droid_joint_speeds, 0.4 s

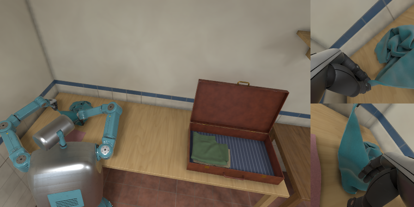R joints 130 19 -120 104 -118 48 -98, 594 -24 63, 8 3 -100, 94 34 8, 48, tips 15 15 125, 21 78 126, 4 78 125. L joints 117 37 -91 83 72 -63 39, 698 179 148, 8 -1 -100, -98 20 -8, 0, tips 15 -42 124, 21 -52 126, 5 -41 122. Torso joints 157. Base. Camera -672 -346 1362, 72 -19 -67, -20 -98 5

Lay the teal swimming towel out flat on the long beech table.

[-0.03, 0.01, 0.00, -0.01, -0.06, -0.05, 0.00, 0.58, 0.002, 0.018, -0.004, -0.001, -0.010, -0.001, 0.000, -0.007, -0.001, 0.00, 0.00, 0.00, 0.00, 0.00, 0.00, 0.00, 1.00, 0.000, 0.000, 0.000, 0.000, 0.000, 0.000, 0.000, 0.000, 0.000, 0.000, 0.000, 0.000, 0.000]
